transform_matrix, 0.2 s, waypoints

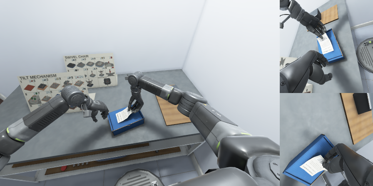R 481 -57 875, -38 63 -68, 12 -70 -71, 0, tips 15 39 124, 20 51 124, 5 50 126, -13 47 122, -28 49 109. L 439 126 907, -11 23 -97, -42 87 26, 30, tips 15 -24 125, 21 -70 125, 4 -70 125, -12 -70 122, -28 -72 109. Base. Head -14 45. Camera 76 -19 1441, 68 -17 -71, -24 -97 0
right matrix: 0.917 0.124 -0.378 0.481 0.352 -0.696 0.626 -0.057 -0.185 -0.707 -0.682 0.875; gripper: 0.000; thumb: 0.015 0.039 0.124; index: 0.020 0.051 0.124; middle: 0.005 0.050 0.126; ring: -0.013 0.047 0.122; little: -0.028 0.049 0.109
left matrix: -0.902 -0.416 -0.115 0.439 -0.431 0.871 0.234 0.126 0.002 0.261 -0.965 0.907; gripper: 0.030; thumb: 0.015 -0.024 0.125; index: 0.021 -0.070 0.125; middle: 0.004 -0.070 0.125; ring: -0.012 -0.070 0.122; little: -0.028 -0.072 0.109
base: 0.000 0.000 0.000
head: -0.244 0.784

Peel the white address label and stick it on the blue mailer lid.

right matrix: 0.918 0.125 -0.377 0.482 0.352 -0.697 0.625 -0.060 -0.185 -0.707 -0.683 0.866; thumb: 0.016 0.051 0.119; index: 0.020 0.044 0.121; middle: 0.005 0.046 0.124; ring: -0.013 0.046 0.122
left matrix: -0.902 -0.416 -0.115 0.442 -0.431 0.871 0.235 0.109 0.003 0.261 -0.965 0.900; middle: 0.004 -0.070 0.126
